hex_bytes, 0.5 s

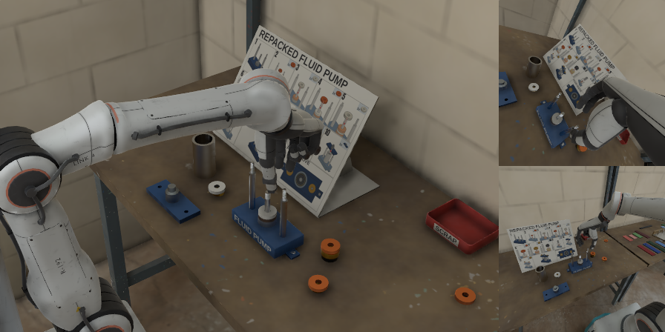R 58 913 1186, 1 100 1, 38 -2 93, 53, tips 21 29 177, 34 103 179, 9 103 178, -14 57 94, -30 56 85. Base. Camera 1104, 0 60 80, 100 0 0

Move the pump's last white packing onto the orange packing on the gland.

94F90CC1F7F28037A29B9800800800800800800800800800800800800800800800800800800
